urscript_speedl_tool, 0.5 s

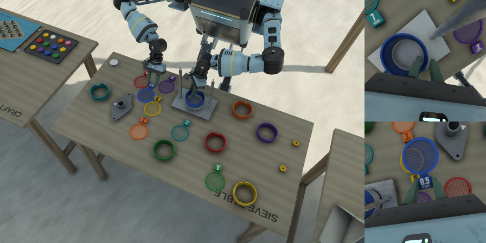R -155 1152 945, -19 88 -43, -91 0 41, 35. L 63 1174 917, -25 97 -8, -28 0 96, 24. Base. Camera 1241, 0 85 52, 100 -1 0

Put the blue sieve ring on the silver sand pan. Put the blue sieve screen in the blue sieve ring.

speedl(in_tool([-0.170, -0.111, -0.119, 0.00, 0.00, 0.00]), a=5) # right
rq_move(255) # right
speedl(in_tool([-0.050, -0.010, -0.108, 0.00, 0.00, 0.00]), a=5) # left
rq_move(199) # left
set_base([0.000, 0.000, 0.000])
